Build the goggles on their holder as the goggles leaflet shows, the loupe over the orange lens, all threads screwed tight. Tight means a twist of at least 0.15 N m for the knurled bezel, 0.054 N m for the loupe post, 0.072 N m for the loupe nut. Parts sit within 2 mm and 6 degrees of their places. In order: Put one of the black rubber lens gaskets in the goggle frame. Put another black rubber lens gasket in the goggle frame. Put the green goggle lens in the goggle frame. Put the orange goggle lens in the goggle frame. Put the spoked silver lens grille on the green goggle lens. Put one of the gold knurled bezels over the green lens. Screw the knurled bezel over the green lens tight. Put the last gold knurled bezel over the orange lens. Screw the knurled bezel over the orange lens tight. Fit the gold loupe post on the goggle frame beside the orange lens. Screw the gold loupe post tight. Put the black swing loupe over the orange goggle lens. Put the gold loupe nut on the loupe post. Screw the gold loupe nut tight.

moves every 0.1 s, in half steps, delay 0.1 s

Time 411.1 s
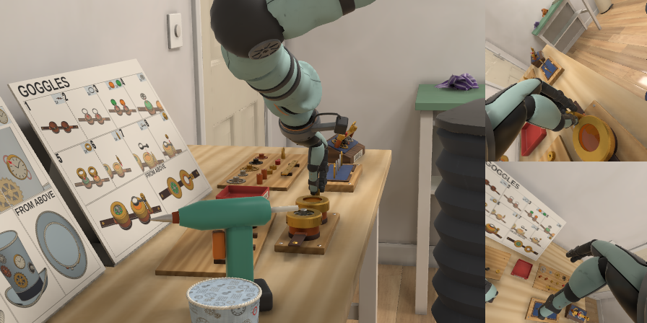C513 R532491559500600500419500558081t513490603i518589604m503590605e600427599 L528577541500600500467500406002t512469605i521454606m505455604e502504455

L503500501498578501500
L501498504500588500500t502483494i497511496m500505498
L503498503502586499500t501482493i497512495
L505498503501554497500t499482493i496513495
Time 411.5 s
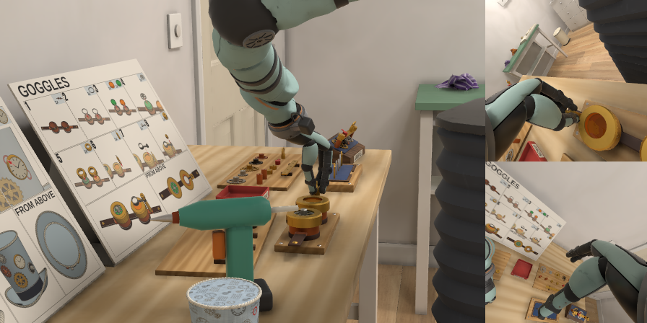C513 R532491559500600500419500558081t513490603i518589604m503590605e600427599 L528577542499600500423499436001t516468605i521453607m505457604e502501463

Lt497482493m500502499
L505496503500504500500t498482493i497512496m500503498
hold
hold
